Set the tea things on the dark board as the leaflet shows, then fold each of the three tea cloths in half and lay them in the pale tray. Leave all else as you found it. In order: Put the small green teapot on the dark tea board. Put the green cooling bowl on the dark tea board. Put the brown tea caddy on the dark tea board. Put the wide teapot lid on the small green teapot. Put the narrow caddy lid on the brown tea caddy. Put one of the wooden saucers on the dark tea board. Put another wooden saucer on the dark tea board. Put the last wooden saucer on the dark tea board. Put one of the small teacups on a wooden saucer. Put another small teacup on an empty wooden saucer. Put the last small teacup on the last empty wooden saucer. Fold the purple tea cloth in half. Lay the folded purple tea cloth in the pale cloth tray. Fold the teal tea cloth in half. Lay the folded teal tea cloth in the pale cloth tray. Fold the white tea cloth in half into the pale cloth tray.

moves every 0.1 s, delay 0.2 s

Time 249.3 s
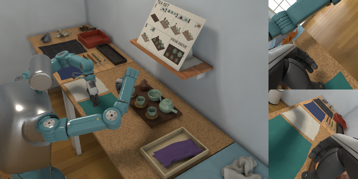C536 R482744566500600501450500587035t515522624i521571625m504572625e476723485 L442744542500600500450500586035t515478624i521429625m504428626e386713616

R490517518 L489518517
R489518518 L488518518
R489518518 L488518518500499501500
R489518517 L489518517
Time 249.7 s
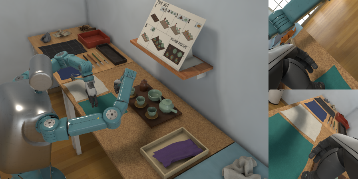C536 R478750572500600500449500586035t515522624i521571625m504572625e475726490 L438750548500600500450500586035t515478624i521429625m504428626e381717621

R490519517500500499500 L490519516e485509513
R491520515 L491520514
R492520513499499500500 L492521512
R494522509 L494521510
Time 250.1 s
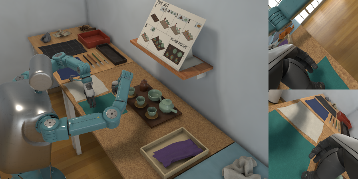C536 R474757580501600499449501586035t515522624i521571625m504572625e474730495 L434757555500600500449500586035t515478624i521429625m504428626e375722628

R496521507500500500500 L496521507
R498519504e500507500 L497519504
R499517503 L498517503
R499514501 L499513501
